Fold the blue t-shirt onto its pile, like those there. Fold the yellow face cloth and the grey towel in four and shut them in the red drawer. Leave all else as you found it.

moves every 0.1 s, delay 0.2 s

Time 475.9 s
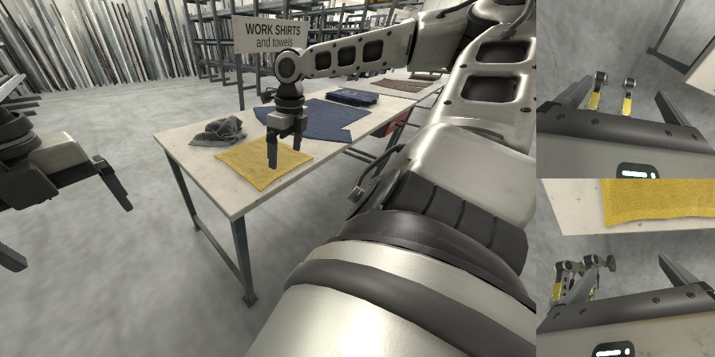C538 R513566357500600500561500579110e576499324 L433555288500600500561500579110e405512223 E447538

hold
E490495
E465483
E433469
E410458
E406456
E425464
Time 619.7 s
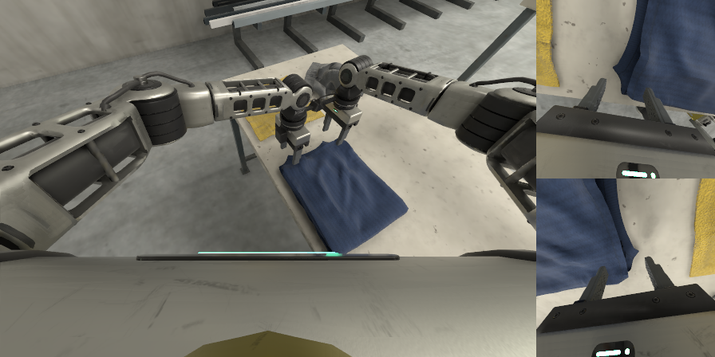C562 R557621356504600493455508589065e589548299 L518621336504600493546492411066e455550305 E500562

hold
hold
R504505500499500500497 L500505496499500500497
R507510499498500499495 L499509493498500499495
R508511498497499498500 L498511492497500499500
R507510498497499498497 L499510493497500499497
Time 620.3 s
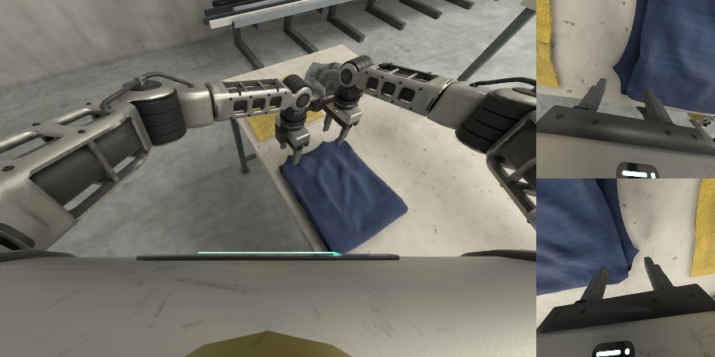C562 R558623356504600492455509589060e589549299 L518623335504600492546491411060e455551305 E500562

R505509499497500499500 L500509494497500498500
R503508499498500499500 L500508496
R502507500499500499500 L499507498499500499500
R500507500 L499507499
R500507500 L500507500e503499500
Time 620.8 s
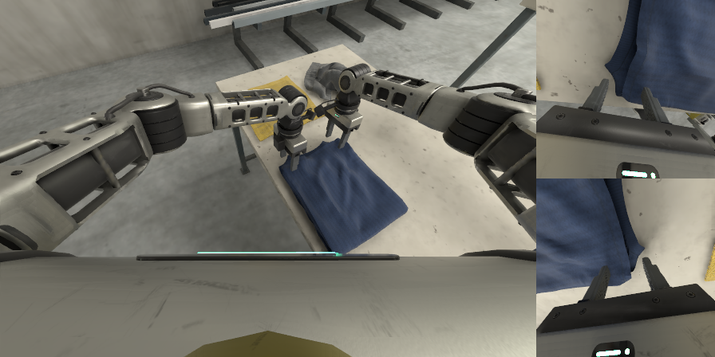C562 R561627355506599487454514588057e585551299 L518627332506599487545486412058e454554303 E500562

R500506500 L500506500e504499500
R500505500 L500504500
R500504500 L500504500
hold
L500501500
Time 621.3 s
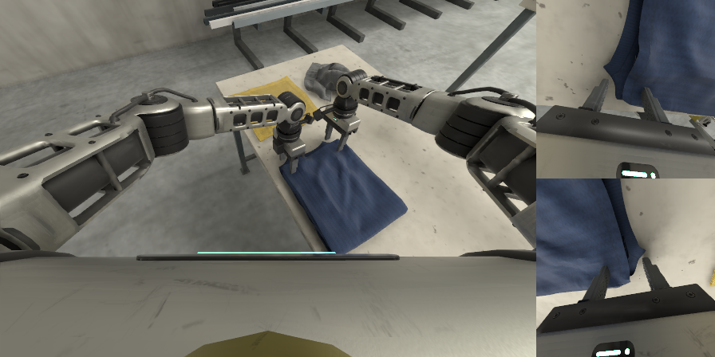C562 R561631355507599487455515588057e584553299 L517631332507599487545485412058e455555303 E500562

hold
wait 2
R500501500 L500501500
L500502500
hold
R500501500
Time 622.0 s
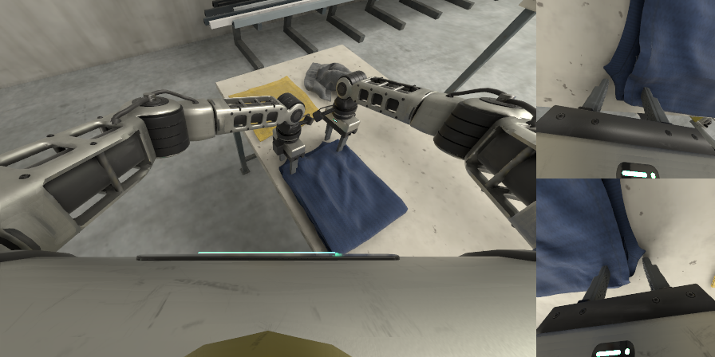C562 R561632355507599487455514588057e584553299 L518632332507599487545485412058e455555303 E500562

R500502500 L500501500
L500502500
hold
R500502500
L500502500
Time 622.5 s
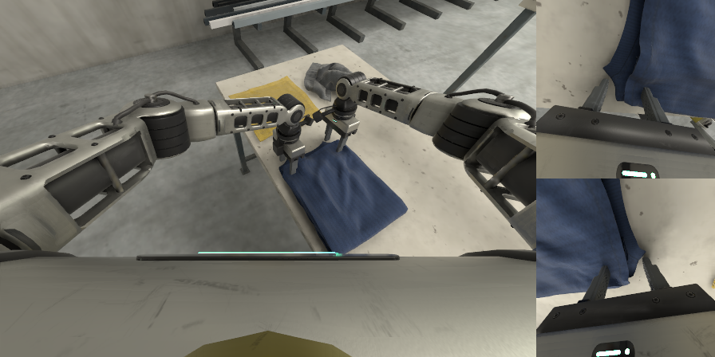C562 R561632355507599487455514588057e583553299 L518632332507599487545485412058e456556303 E500562

hold
R500501499
R500502499
hold
R500502500500500500496 L500502499500500501496
R501502499 L501502499
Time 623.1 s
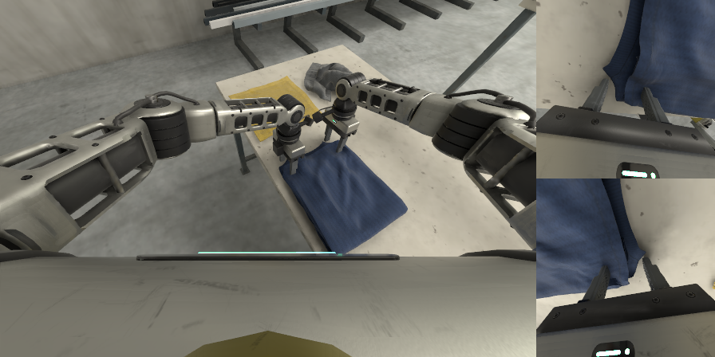C562 R561633355507599487455514588057e583553299 L518632332507599487545485412058e456556303 E500562

R502502498500500500497 L501501498
L501501498500499500497
R501502499500500500497 L500502499500499500494
R501502498499500500500 L500502499
R501503498499500500497 L501502499499500499500
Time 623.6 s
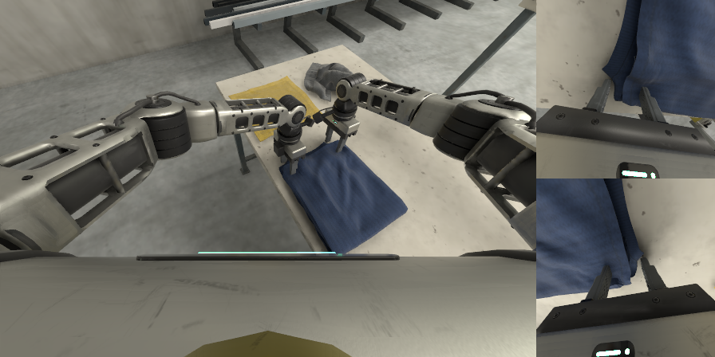C562 R561633354507599487455515588048e584553299 L518632331506599487546485412048e456556303 E500562

hold
R501503499499500500497 L500503499499500500496
R501503498499500499500 L501502498499500500500
R501503498499500499500 L501502498499500500497
L501502498499500500490
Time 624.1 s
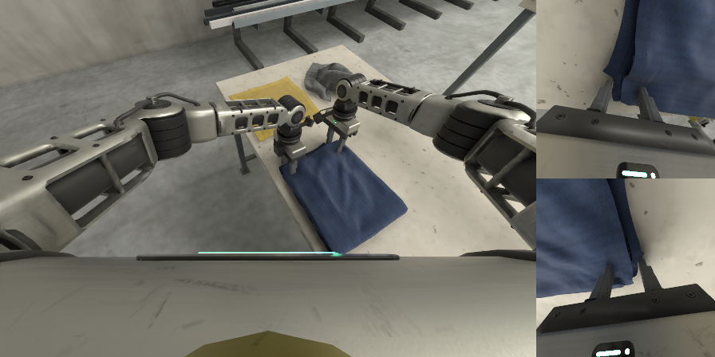C562 R562633354507599485455516588043e583554300 L518632331507599485545483412044e456556303 E500562

R501503498499500500495 L500502499499500500497
R502503498498500499500 L500503499499500499500
R502502498498500499500 L501503498499500499500
R502503498 L501502498499500500500
R502503498499500500495 L501502499499500500496
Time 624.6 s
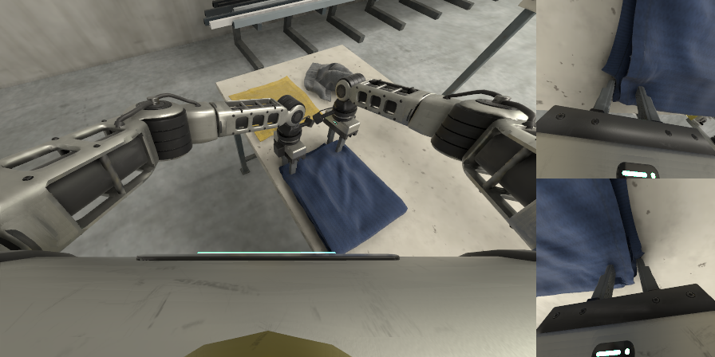C562 R562633353509598483455519587038e583553300 L519632330509598483545481413038e456557302 E500562

R502503497498500499500 L501502498498500499500
R501502498498500499500 L501502498498500499497
R501502498498500499500
R502502498499500499495 L500502499499500500497
R502502498498500499500 L500502498498500499500
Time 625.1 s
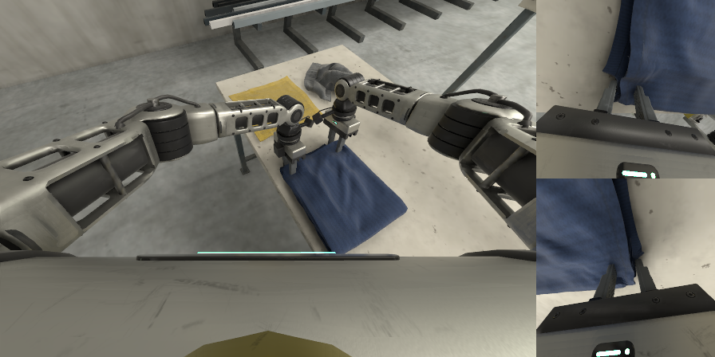C562 R562632352510598481455521587033e582554300 L519632329510598480545478413031e457557302 E500562

R502502498497500499497 L501502498497500499497
hold
R501502499499500499496 L500502499499500500497
R501502499498500499500 L501502498499500499500
R501502498498500499500 L501503498498500499497
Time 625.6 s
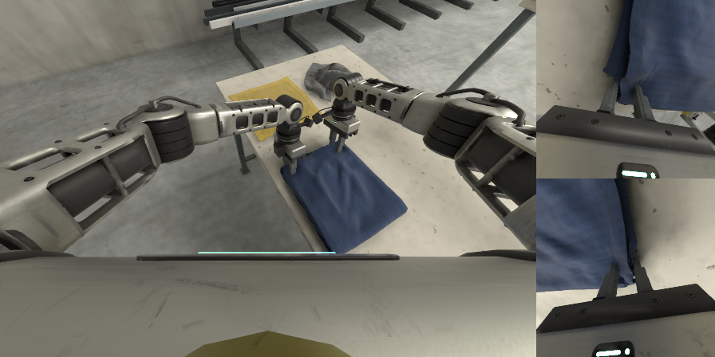C562 R563632351511597478456525586024e580554301 L519632329511597477544475414024e457557302 E500562

L501502498
R502502499499500500495 L501502498499500500496
R502501499
R501501498 L501502498
hold
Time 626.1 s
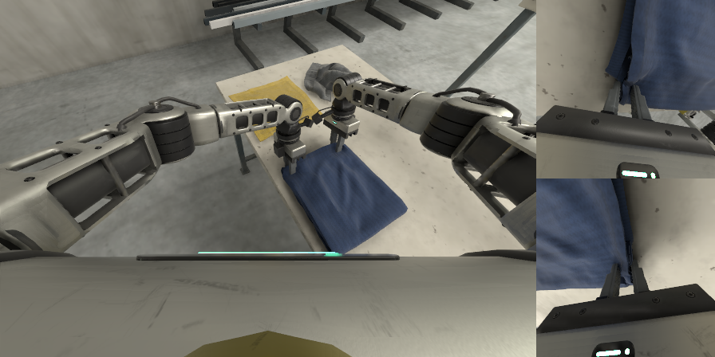C562 R563632351512596475456528585020e579554301 L520632328513596475544472415019e457558302 E500562

R501502498500500500490 L500503498500500501490
R502502498500500500490 L500502498500500500490
R502502498500500500494 L501503497500500500494
R502502498500500500494 L501503497500500501494
R502503499500500500495 L500504499500500501500
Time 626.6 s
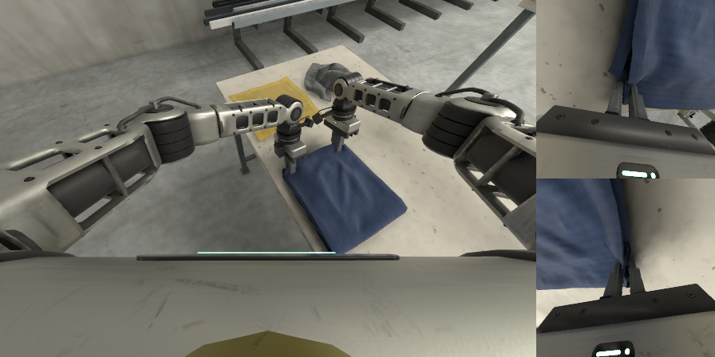C562 R563632350512596475456528585010e580553301 L520631327513596475544472415009e457558302 E500562

R502504499500500500495
R501504499500500500495 L499503499
hold
R501504500
hold
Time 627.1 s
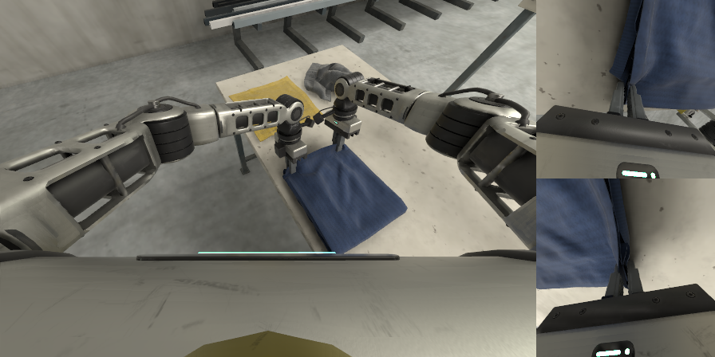C562 R563631350512596476456527585009e581553301 L520631327513596475544472414008e456557302 E500562

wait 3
R501502499 L500502499
R502500498 L500500499
R502498498501501500500 L500498498
R502496498 L501496497501500501500
R502495497 L501495497
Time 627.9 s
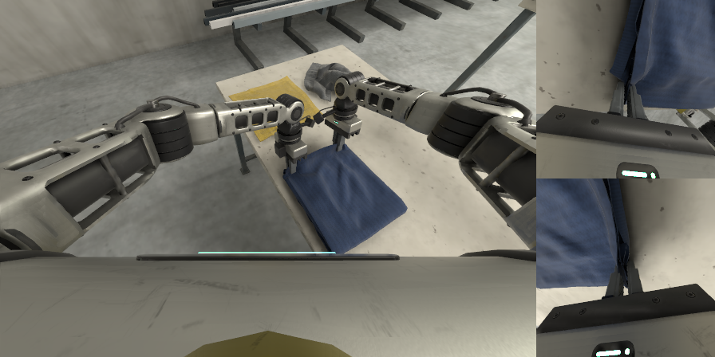C562 R564630349512596476456527585008e583553300 L521630327513596475544472414007e456557302 E500562

R502493497 L501494497
R503492497 L501493497
R502491497 L502491497500500501500
R502491496501500500500 L502490496501500501500
R502490495502500501500 L503490495502500501500
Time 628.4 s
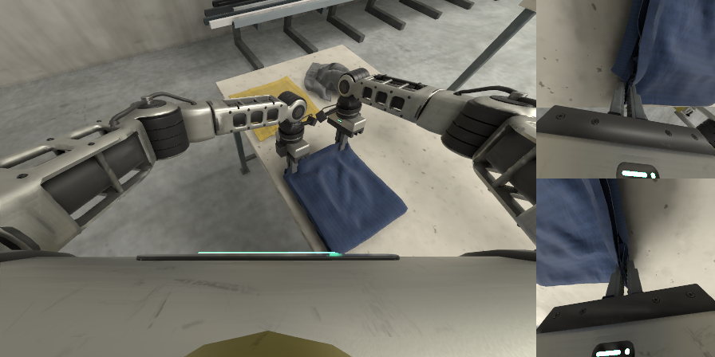C562 R565627348512596477456526586007e587551299 L521627325512596476544474414007e454556303 E500562

R503488495502500501500 L503489495
R503487494501500501500 L503488495501500501500
R503487493501500501500 L503486494502500501500
R504486493502500501500 L504486493
R504484492 L505485492501500501500
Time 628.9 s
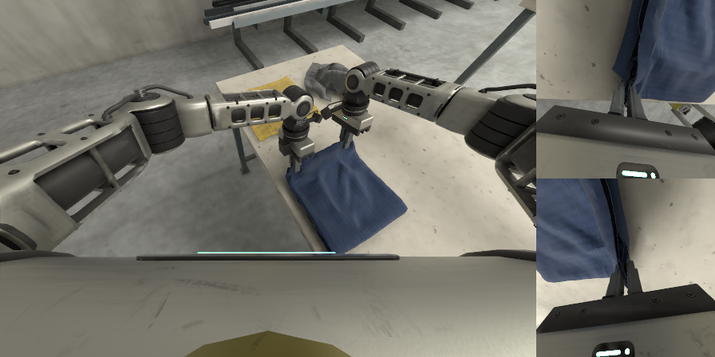C562 R566621345511597480456523587007e595548295 L523621322510597479545477414007e453553304 E500562

R504484492501500501500 L505484491502500501500
R504484492501500501500 L505483491502500501500
R505483491502500501500 L504483492
R505483491502500501500 L504483492501500501500
R504483492 L504483491502500501500e501488504
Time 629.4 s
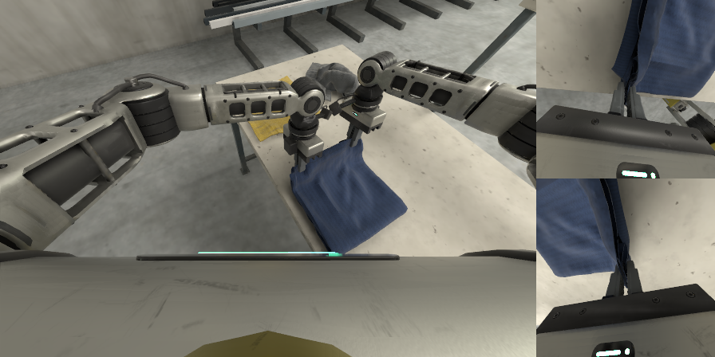C562 R568612341509598483455519587007e603545291 L525613318508598483545481413007e452549306 E500562

R504483492501500501500 L505483491502500501500
R504483493502500501500 L504483492502500501500
R504483493502500501500 L504483493
R503483493 L503483494501500501500
R502484494501501501500 L503484495501500501500
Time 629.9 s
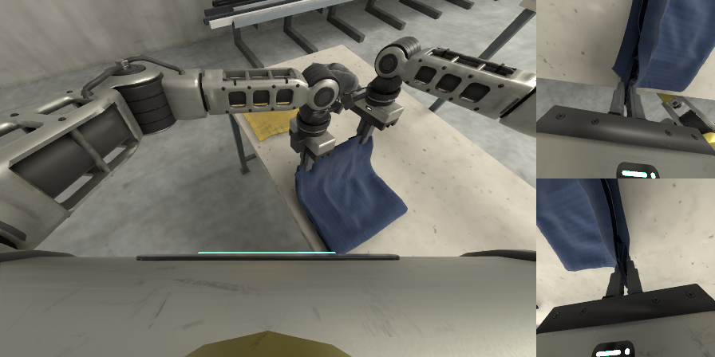C562 R570603337507599487455515588007e609541286 L527603314507599486545485412007e453544307 E500562

R503484495502501501500 L503484495502500501500
R503484495e507490495 L503484495
R502483495501500501500 L503483495501500501500
R502483495 L503483495501500501500
R503483495501500501500 L503483494502500501500
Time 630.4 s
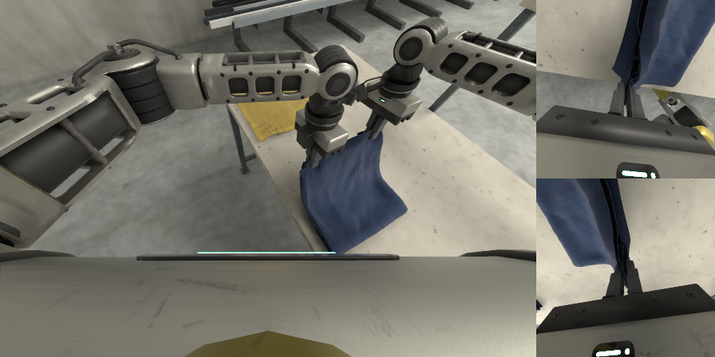C562 R572594334506599489455512589007e613536283 L529594311505599489546488412007e455540308 E500562

R503483495 L502483495
R503483495501500501500 L502483495501500501500
R501483495502500501500 L502484496501500501500
R502483495 L503483495501500501500
R502483496501500500500 L503483495501500501500
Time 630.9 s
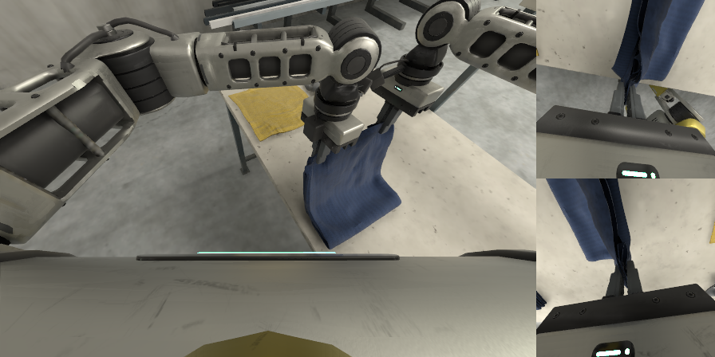C562 R573585331504600491455510589007e617533279 L530585308504600491546491412007e457535309 E500562

R502483497501500501500 L502483496502500501500
R502483496501500501500 L502483497e502486501
R502483496501500501500e503493496 L502483497501500500500e502485501
R501483497502500501500 L501483497501500501500e502488500
R501482498 L501482497502500501500e504490500
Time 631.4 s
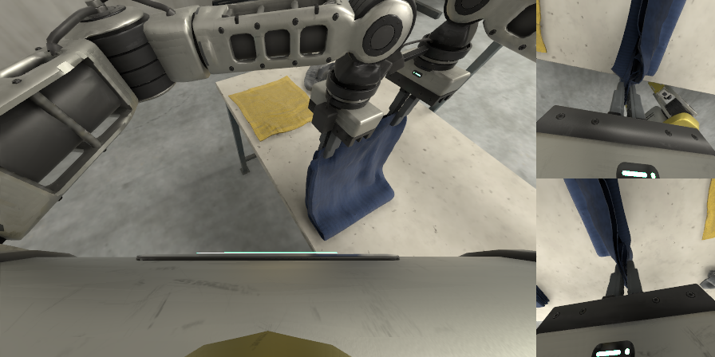C562 R574575329503600494455507589007e618529277 L531575306502600494546494412007e459527309 E500562

R501484498501500500500e501494499 L501484498
R501483499501500501500 L501483499501500501500
R501483499 L501483499
R501483498501500501500 L501484498501500501500
R500483499 L501483499e501487499
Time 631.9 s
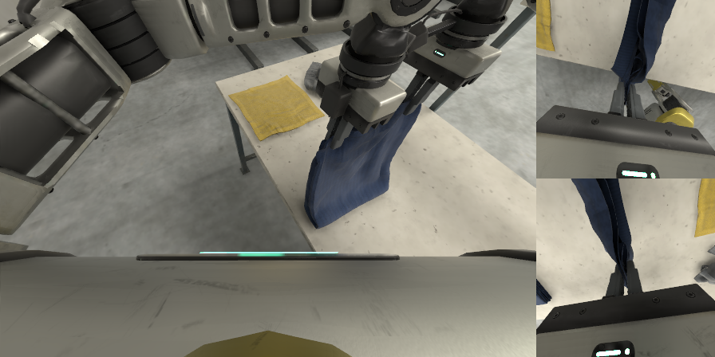C562 R575567328502600496455504589007e619527276 L532567305501600496546496411007e460523309 E500562

R500483499501500500500 L501483499e501480498
R500483499 L500483499e500480498
R500484499e501491501 L500484499501500500500e502486498
R500483500e501486498 L501483499
R500484499501500500500e501489499 L501484499e503485497
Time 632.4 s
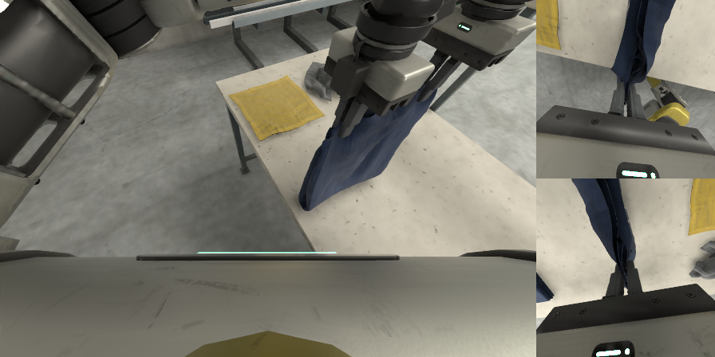C562 R575558327501600498455503589007e619523276 L532558304500600497546497411007e461514308 E500562

R500483499e500490499 L500483499e501479496
R500483499501500501500e500487498 L500483499501500501500
R500483500 L500483500
R501483500 L501483500e501485496
R500483500e499487499 L500484500e500479494
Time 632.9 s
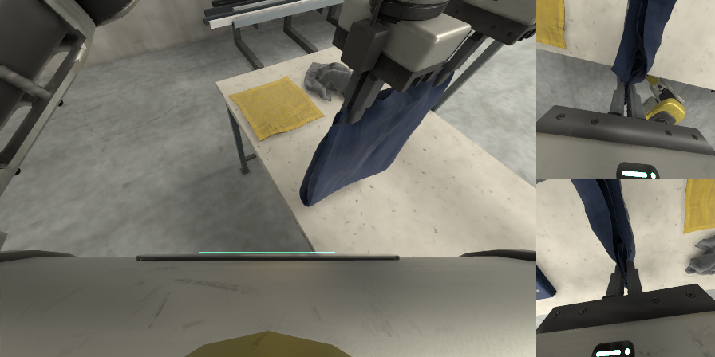C562 R575549327501600499455501589007e619517276 L533549304500600499546499411007e462507306 E500562

R500484500e499485498 L500485500501500500500
R500490499501500500500e500490497 L500490500
R500497500e500497499
L500500500
hold
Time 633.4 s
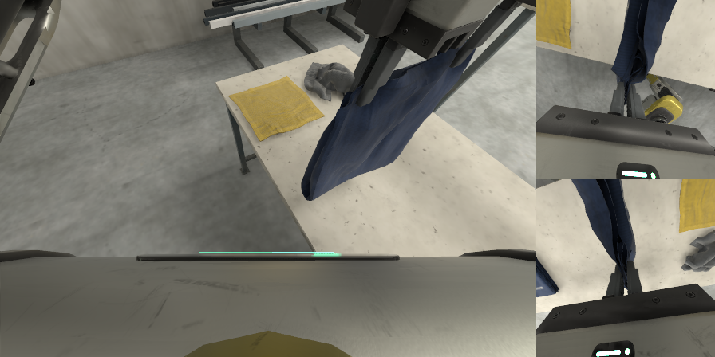C562 R575542326501600500455500589007e619512275 L533542304500600500546500411007e462500304 E500562

hold
hold
hold
B499500500
B493500500
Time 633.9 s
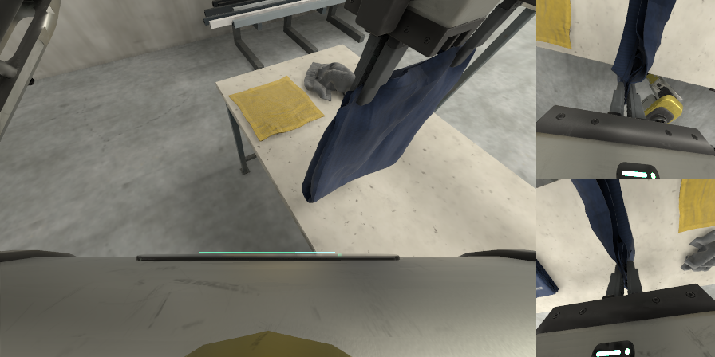C562 R575542326501600500455500589007e619512275 L533542304500600500546500411007e462500304 E500562

B485500500
B476500500
B467500500
B460500500
B454500500
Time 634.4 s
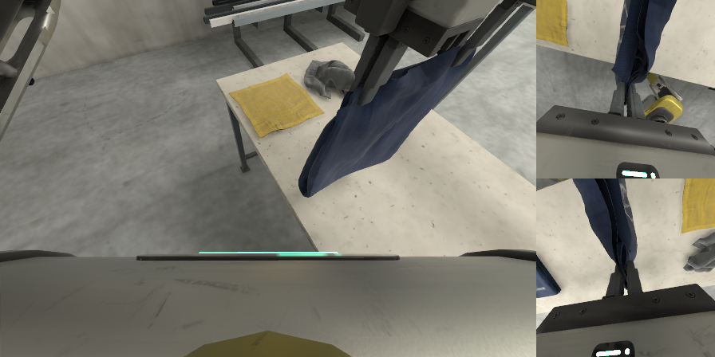C562 R575542326501600500455501589007e619512273 L533542304500600499546500411007e462500302 E500562

B448500501
B442500501
B437500500
B434500500
B431500500
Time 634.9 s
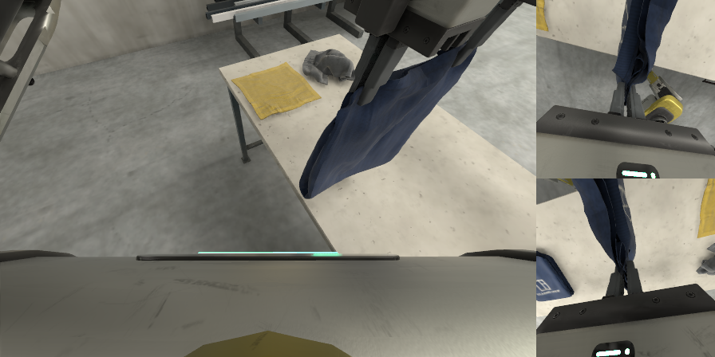C562 R575542326501600500455501589007e619512271 L533542304500600499546500411007e462500300 E500562

B429500501
B428500501
B428500500
B429500500
B431500500
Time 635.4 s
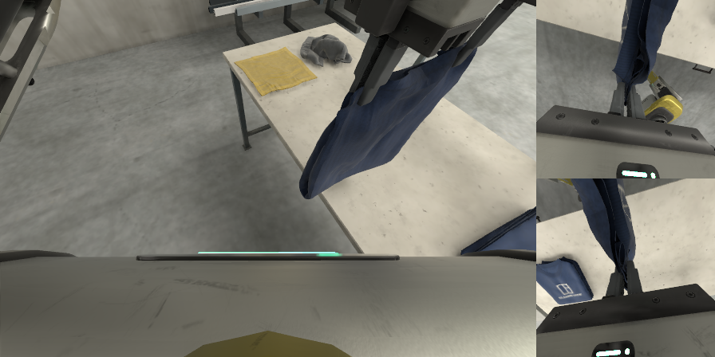C562 R575542326501600500455500589007e619512271 L533542304500600500546500411007e462500300 E500562

B434500501
B438500500
B443500500
B448500500
B455500501
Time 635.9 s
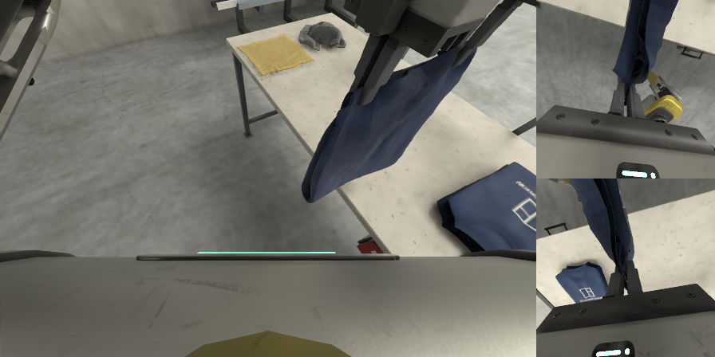C562 R575542327501600500455500589007e619512272 L533542304500600500546500411007e462500301 E500562

B462500500
B469500500
B476500500
B485500500
B493500500
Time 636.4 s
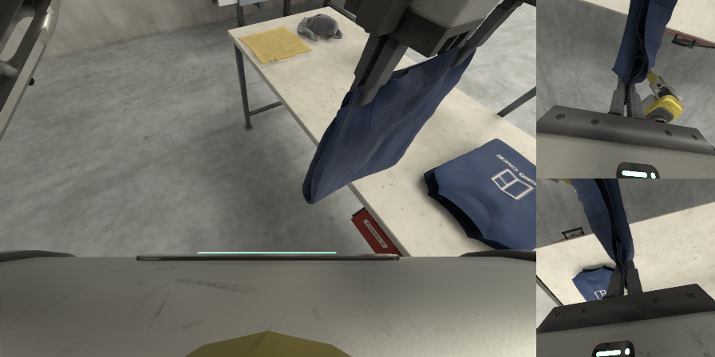C562 R575542327501600500455500589007e619512274 L533542304500600500546500411007e462500303 E500562

B499500497
B500500489
B500500479
B500500470
R501499499 B500500461
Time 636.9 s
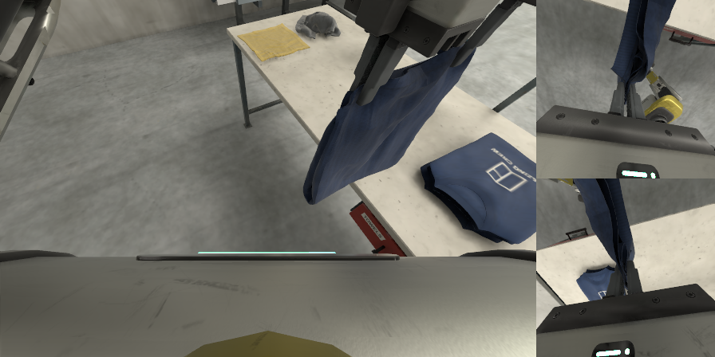C562 R575542326501600500455501589007e619512274 L533542304500600500546500411007e463500304 E500562

L501500500 B500500453
R501500499 L501500499 B499500445
B499500439
L500500499500501500500 B500500432
B500500427
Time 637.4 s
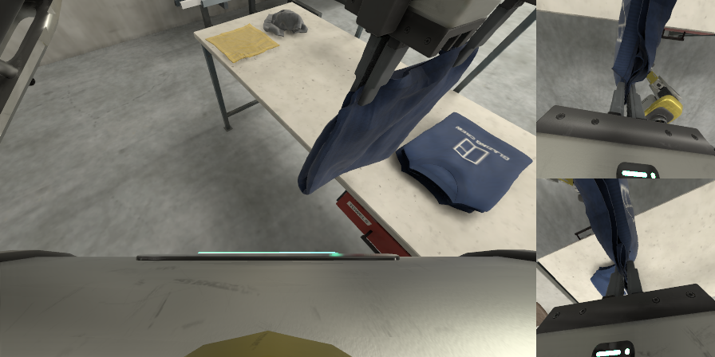C562 R575542326501600500455500589007e620512272 L533542304500600500546500411007e464500305 E500562

B500500423
B500500420
R501499499 B500500418
L500499500 B500500417
B500500418
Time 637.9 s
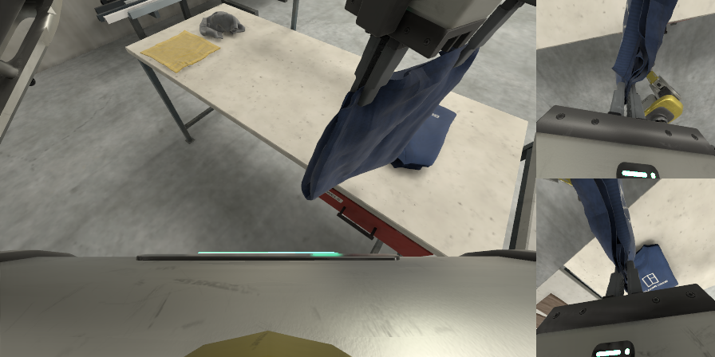C562 R575542326500600500455500589007e621512271 L533542304500600500546500411006e465500305 E500562

B500500419
B500500421
B500500424
B500500429
R499500500 B500500435
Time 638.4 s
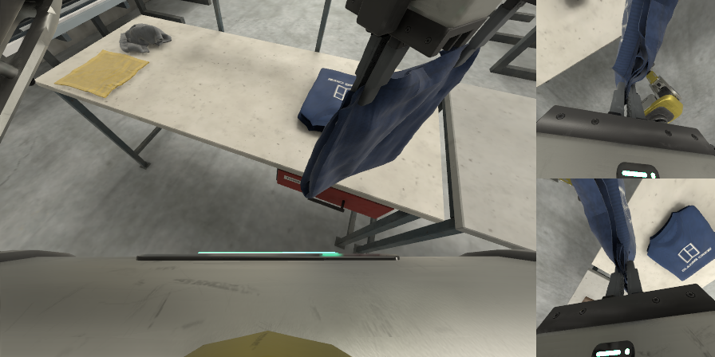C562 R576542326500600500455500589007e620513271 L533542304500600500546500411006e464500305 E500562

B500500441
B500500448
B500500456
B500500464
R499499501 L499500500 B500500473
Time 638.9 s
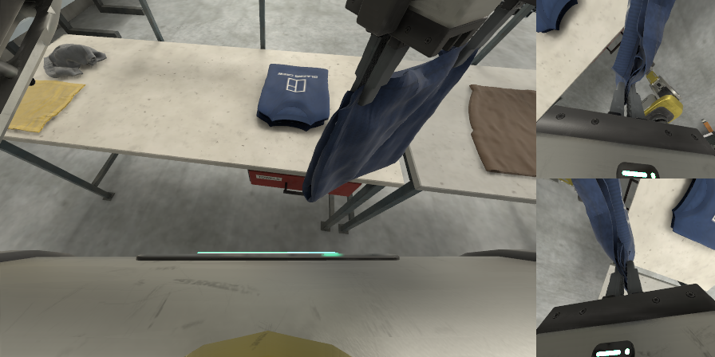C562 R575542326500600500455500589007e620513273 L533542304500600500546500411006e463500305 E500562

B500500483
R499500501 L499500501 B500500492
R499500500
L499500500
hold
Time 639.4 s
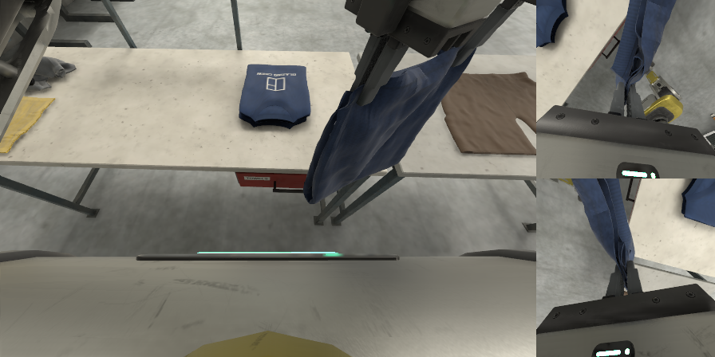C562 R575542327501600500455500589007e619512275 L533542304500600500546500411006e462500304 E500562

hold
hold
R500500500
hold
hold
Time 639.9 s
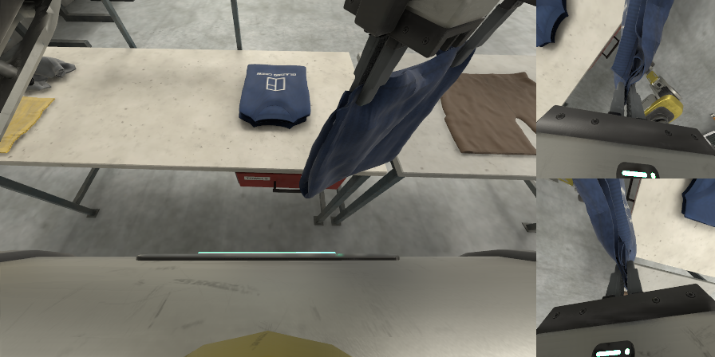C562 R575542326501600500455500589007e619512275 L533542304500600500546500411006e462500304 E500562

hold
hold
hold
hold
hold
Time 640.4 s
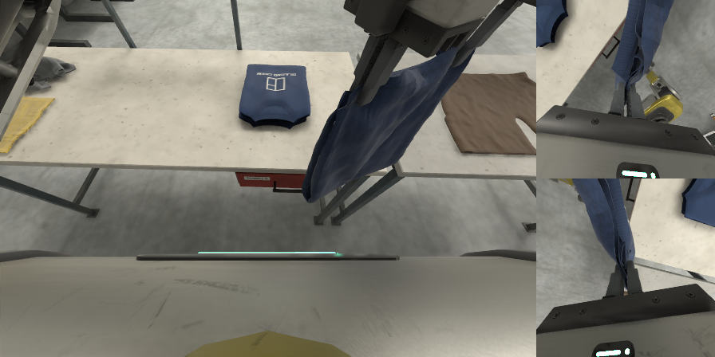C562 R575542326501600500455500589007e619512275 L533542304500600500546500411006e462500304 E500562

hold
hold
hold
hold
hold
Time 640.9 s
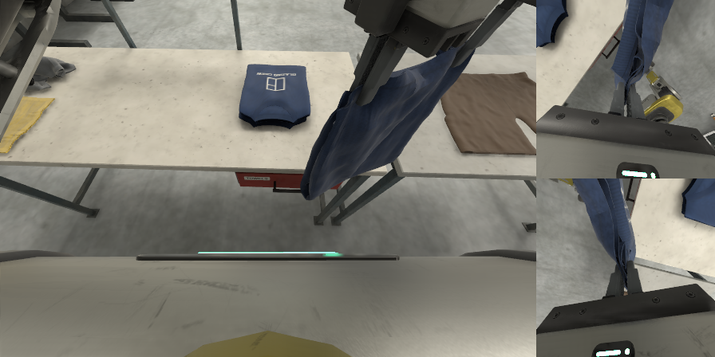C562 R575542326501600500455500589007e619512275 L533542304500600500546500411006e462500304 E500562

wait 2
B501500500
B507500499
B519500498
B534500497
B546500496
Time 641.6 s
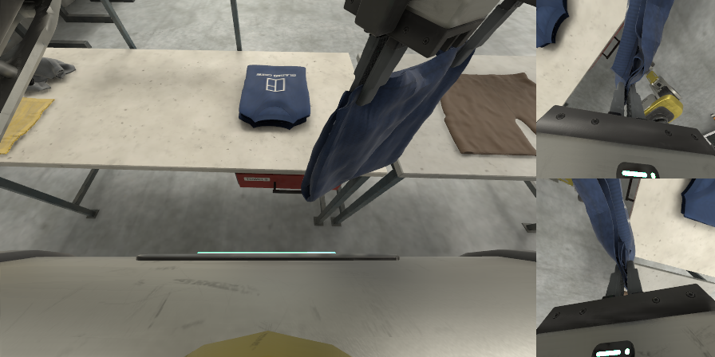C562 R575542326501600500455500589007e619513276 L533542304500600500546500411006e462501305 E500562

B555500495
B561500495
B563500494
B561499494
B555499495
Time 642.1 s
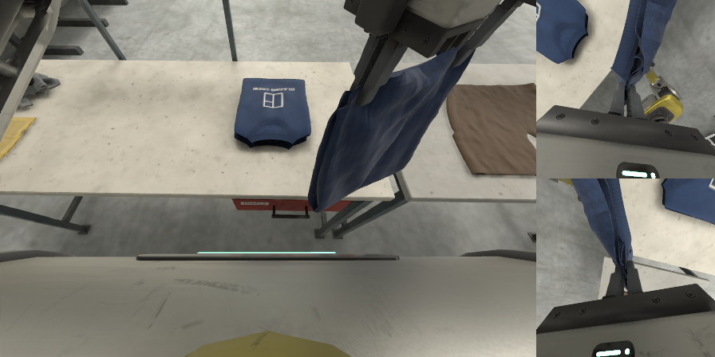C562 R575542326501600500455500589007e619512275 L533542304500600500546500411006e462500304 E500562

B547500496
B536500497
B523500498
B510500499
hold
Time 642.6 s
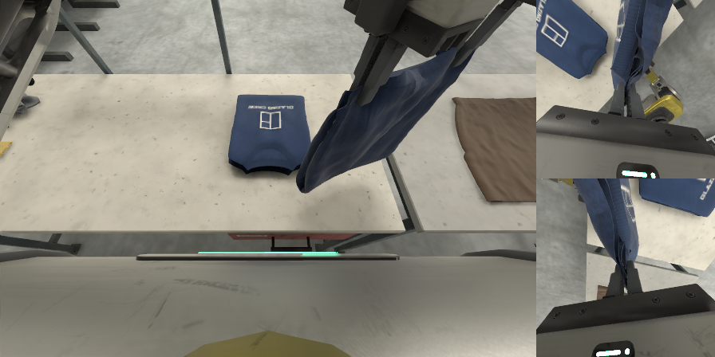C562 R575542326501600500455501589007e619512274 L533542304500600499546499411006e462500303 E500562

hold
hold
hold
hold
hold
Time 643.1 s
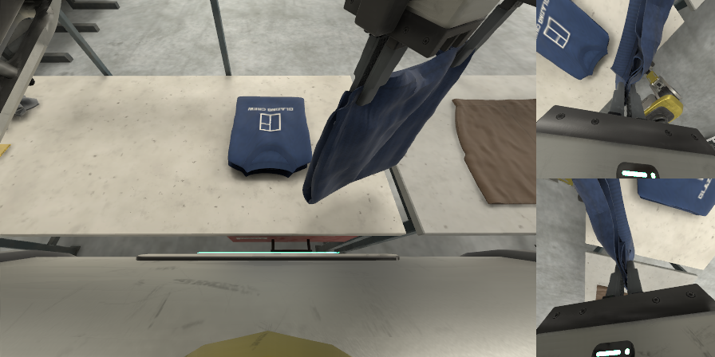C562 R575542326501600500455500589007e619512275 L533542304500600500546500411006e462500304 E500562

hold
hold
R496500505501501501500 L495500506501501501500
R491499509503502501500 L490499512503502501500
R489499511503503501500 L487499515503502501500
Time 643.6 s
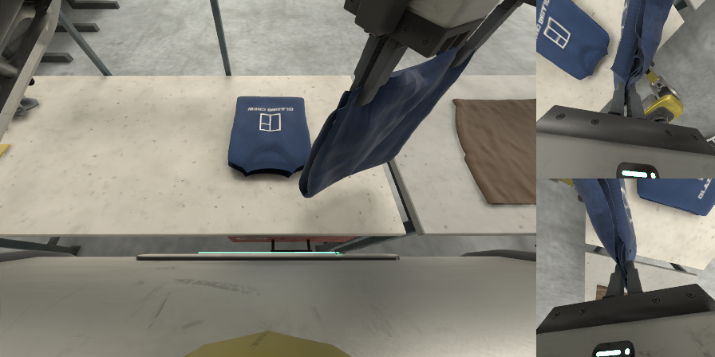C562 R574542327500600501455499589007e618512276 L532542305499600500545500411006e461500304 E500562

R489499512503503501500 L486499515503503501500
R489500512503502502500 L487500515503503502500
R489499512504502502500 L487500516503502502500
R489499513504503502500 L487499517503502501500
R489499513503503501500 L486499517504502501500
